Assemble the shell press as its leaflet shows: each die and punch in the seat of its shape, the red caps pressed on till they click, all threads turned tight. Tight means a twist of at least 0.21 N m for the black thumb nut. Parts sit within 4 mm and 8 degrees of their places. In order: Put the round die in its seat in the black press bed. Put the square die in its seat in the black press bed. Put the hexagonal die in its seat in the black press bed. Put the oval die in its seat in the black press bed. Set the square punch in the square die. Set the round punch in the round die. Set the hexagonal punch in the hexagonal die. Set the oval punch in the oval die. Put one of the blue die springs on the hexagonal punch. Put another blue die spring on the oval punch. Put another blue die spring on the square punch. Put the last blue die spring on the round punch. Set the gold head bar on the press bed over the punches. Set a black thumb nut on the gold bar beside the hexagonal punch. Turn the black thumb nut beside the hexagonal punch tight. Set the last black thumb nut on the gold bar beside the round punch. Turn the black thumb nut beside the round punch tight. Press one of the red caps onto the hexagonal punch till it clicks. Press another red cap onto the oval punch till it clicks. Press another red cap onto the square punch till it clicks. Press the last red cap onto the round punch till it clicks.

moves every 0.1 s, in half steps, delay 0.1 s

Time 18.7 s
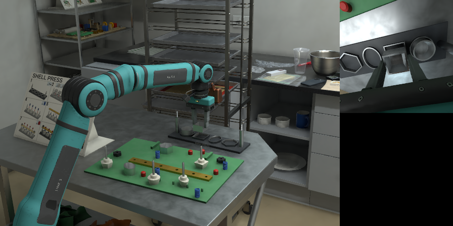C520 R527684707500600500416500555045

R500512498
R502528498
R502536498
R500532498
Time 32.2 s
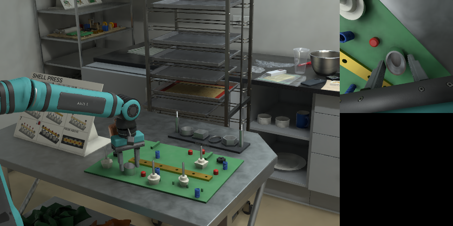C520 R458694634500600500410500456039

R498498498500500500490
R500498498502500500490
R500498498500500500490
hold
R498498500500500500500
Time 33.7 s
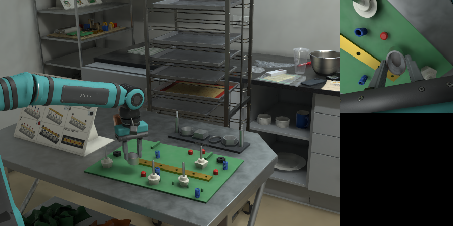C520 R465682639499600500407499463039

R601474578500538500500
R605486582500540498500
R605492582500542498500
R607496582500542498500
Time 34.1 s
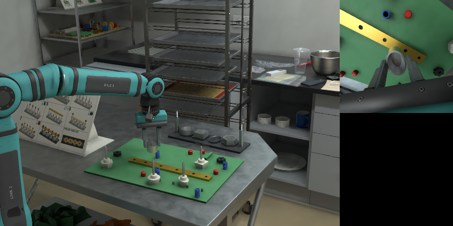C520 R481679652499600500401499483039

R605498580500542498500
R607498580500540498500
R605498580500540498500
R607498582502540500500
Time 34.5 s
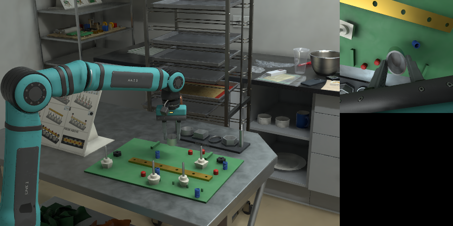C520 R500679666500600499400500509039

R607498582502542500500
R607498580500542498500
R607500580500540498500
R605502580500540498500
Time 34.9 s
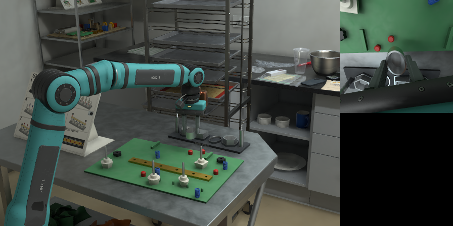C520 R518679680499600500406500533039

R603508578500536498500
R598514574500532500500
R577520558500520500500
R553522539502512500500
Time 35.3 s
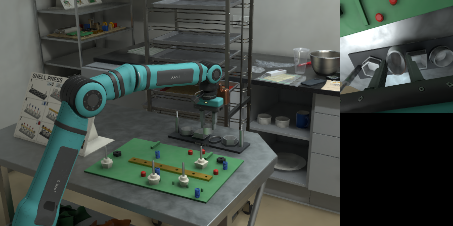C520 R538682695499600499416500554039

R526516521
hold
R502498500500500498500
hold
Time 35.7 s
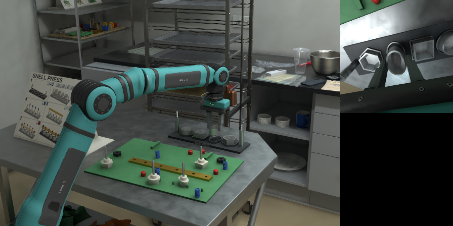C520 R541684698500600500417500555039

hold
R500514500
R500528500
R502536500
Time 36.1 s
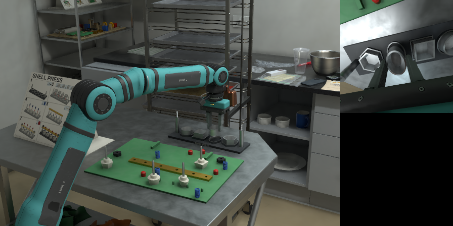C520 R542686698500600500417500555039

R500532500
R500526498
R498522498
R500514498
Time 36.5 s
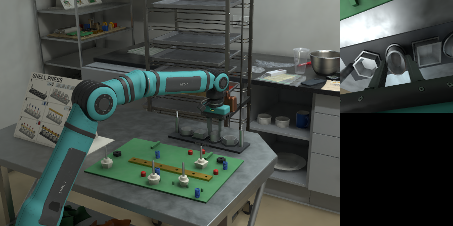C520 R542691698500600500417500555039

hold
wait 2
R498498498
R498498498500500500510
R498498498500500500508
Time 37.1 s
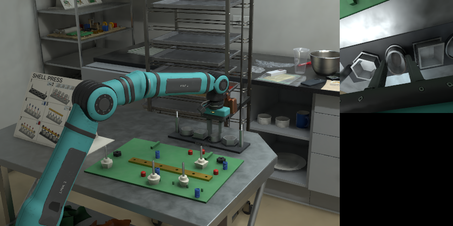C520 R542693698500600500417500555039

hold
hold
R498494498
R498478498
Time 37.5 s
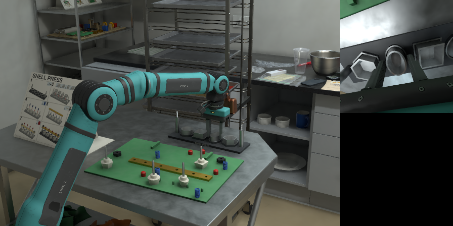C520 R542693698500600500417500555047

R498458496
R497426490
R492400475500500500477
R484390452
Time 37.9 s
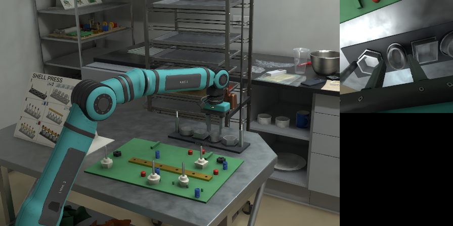C520 R541683697500600500417500555034

R475398427
R469420403
R464442388
R461464378
